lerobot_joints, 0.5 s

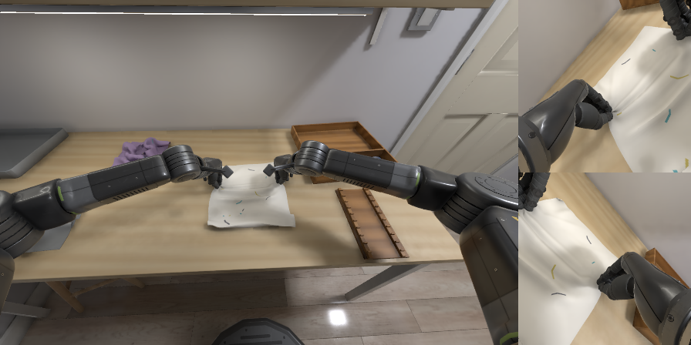R joints 88 38 -87 99 49 -61 55, 588 -106 15, 3 1 -100, 96 28 3, 0, tips 14 43 124, 22 50 126, 5 47 125, -12 47 122, -28 49 109. L joints 87 39 -87 101 48 -63 57, 584 115 16, 3 -1 -100, -97 24 -3, 0, tips 17 -38 125, 21 -51 126, 4 -48 125, -12 -47 122, -28 -49 110. Torso joints 176. Base. Head -3 36. Camera 167 -5 498, 69 -4 -72, -5 -100 1
{"right_j1.pos": 87.6, "right_j2.pos": 37.6, "right_j3.pos": -87.4, "right_j4.pos": 99.4, "right_j5.pos": 48.8, "right_j6.pos": -61.4, "right_j7.pos": 54.6, "right_grip.pos": 0, "right_thumb_x.pos": 14.2, "right_thumb_y.pos": 43.4, "right_thumb_z.pos": 123.8, "right_index_x.pos": 22.1, "right_index_y.pos": 50.2, "right_index_z.pos": 125.7, "right_middle_x.pos": 4.5, "right_middle_y.pos": 46.8, "right_middle_z.pos": 125.1, "right_ring_x.pos": -12.4, "right_ring_y.pos": 46.8, "right_ring_z.pos": 121.9, "right_little_x.pos": -27.7, "right_little_y.pos": 48.8, "right_little_z.pos": 109.4, "left_j1.pos": 87.0, "left_j2.pos": 39.0, "left_j3.pos": -86.7, "left_j4.pos": 101.0, "left_j5.pos": 47.8, "left_j6.pos": -62.8, "left_j7.pos": 56.6, "left_grip.pos": 0, "left_thumb_x.pos": 16.7, "left_thumb_y.pos": -38.1, "left_thumb_z.pos": 124.7, "left_index_x.pos": 21.2, "left_index_y.pos": -50.8, "left_index_z.pos": 125.7, "left_middle_x.pos": 3.8, "left_middle_y.pos": -47.6, "left_middle_z.pos": 125.5, "left_ring_x.pos": -12.4, "left_ring_y.pos": -46.8, "left_ring_z.pos": 121.6, "left_little_x.pos": -28.1, "left_little_y.pos": -49.1, "left_little_z.pos": 109.6, "t1.pos": 176.2, "forward.pos": 0.0, "left.pos": 0.0, "turn_left.pos": 0.0, "pan.pos": -3.0, "tilt.pos": 36.1}

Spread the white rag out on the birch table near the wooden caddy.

{"right_j1.pos": 87.8, "right_j2.pos": 37.7, "right_j3.pos": -87.3, "right_j4.pos": 99.5, "right_j5.pos": 49.2, "right_j6.pos": -61.7, "right_j7.pos": 54.5, "right_grip.pos": 0, "right_thumb_x.pos": 15.8, "right_thumb_y.pos": 52.6, "right_thumb_z.pos": 120.5, "right_index_x.pos": 20.8, "right_index_y.pos": 43.5, "right_index_z.pos": 123.2, "right_middle_x.pos": 4.7, "right_middle_y.pos": 43.9, "right_middle_z.pos": 123.6, "right_ring_x.pos": -12.4, "right_ring_y.pos": 46.7, "right_ring_z.pos": 121.9, "right_little_x.pos": -27.6, "right_little_y.pos": 48.7, "right_little_z.pos": 109.4, "left_j1.pos": 87.2, "left_j2.pos": 39.1, "left_j3.pos": -86.7, "left_j4.pos": 101.1, "left_j5.pos": 48.0, "left_j6.pos": -63.1, "left_j7.pos": 56.5, "left_grip.pos": 0, "left_thumb_x.pos": 16.4, "left_thumb_y.pos": -50.9, "left_thumb_z.pos": 120.4, "left_index_x.pos": 20.4, "left_index_y.pos": -43.0, "left_index_z.pos": 122.7, "left_middle_x.pos": 4.4, "left_middle_y.pos": -43.9, "left_middle_z.pos": 123.3, "left_ring_x.pos": -12.4, "left_ring_y.pos": -46.8, "left_ring_z.pos": 121.6, "left_little_x.pos": -28.0, "left_little_y.pos": -49.1, "left_little_z.pos": 109.6, "t1.pos": 176.1, "forward.pos": 0.0, "left.pos": -0.2, "turn_left.pos": 0.0, "pan.pos": -3.0, "tilt.pos": 36.1}
